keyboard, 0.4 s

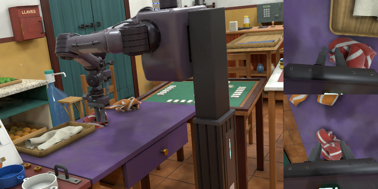R -249 394 1733, 0 100 0, 81 0 -58, 50. L -258 500 1588, 0 100 0, -81 0 58, 22. Base. Camera 1341, -3 24 97, 99 11 0

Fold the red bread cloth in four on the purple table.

L> d1 f8
